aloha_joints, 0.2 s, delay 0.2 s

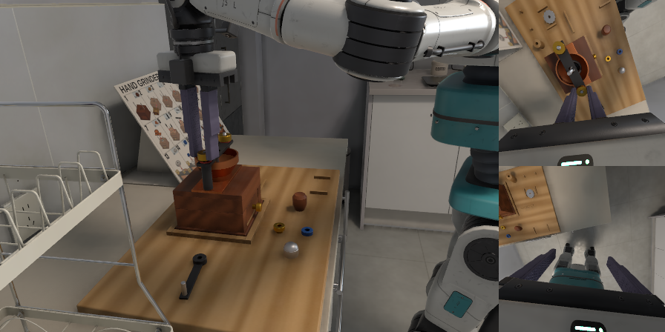R joints 127 13 -84 99 -52 97 -89, 305 7 347, 0 0 -100, 0 -100 0, 128. L joints 91 81 -78 88 89 -103 99, 409 535 187, 0 1 -100, -100 -5 0, 25. Torso joints 396. Base. Camera -36 998 415, 56 -74 -38, -81 -58 -5
[1.597, 1.419, -1.362, 1.528, 1.557, -1.804, 1.726, 0.20, 2.219, 0.222, -1.466, 1.730, -0.902, 1.690, -1.557, 1.00, 0.396, 0.000, 0.000, 0.000]

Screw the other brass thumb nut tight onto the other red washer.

[1.558, 1.425, -1.320, 1.538, 1.556, -1.802, 0.841, 0.00, 2.220, 0.222, -1.465, 1.731, -0.901, 1.690, -1.556, 1.00, 0.396, 0.000, 0.000, 0.000]
